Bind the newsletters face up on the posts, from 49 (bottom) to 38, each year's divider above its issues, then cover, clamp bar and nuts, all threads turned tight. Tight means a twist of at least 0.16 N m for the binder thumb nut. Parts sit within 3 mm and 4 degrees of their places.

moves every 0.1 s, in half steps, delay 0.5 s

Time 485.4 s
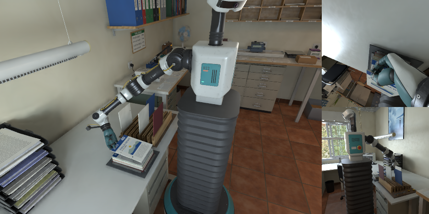C530 R420687451564502423492600497000t516539624i523553625m505552625r487550622l473554608e455610505

R508496498509500507500
R508496498506500503500
R508496498504502502500
hold
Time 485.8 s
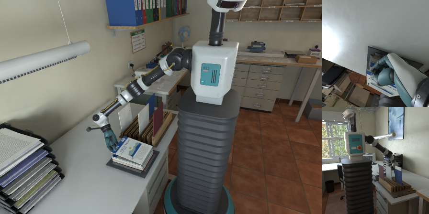C530 R420690451564506423491600500000t516539624i523553625m505552625r487550622l473554608e456611504

R505494497500500500500
hold
hold
R505496497
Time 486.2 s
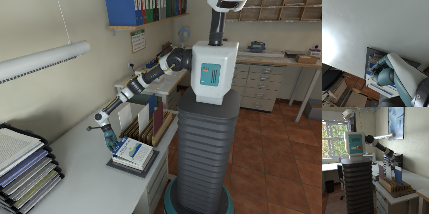C530 R420690451563513424486599506000t516539624i523553625m505552625r487550622l473554608e456608509

Rt501517493i498490496m500496498r501497499
R503496498t500501500i500499500m500499500r500499500
R500496500t500498500i500502500m500502500r500502500l500502500
R494496501501500502500t500496500i500504500m500504500r500504500l500505500
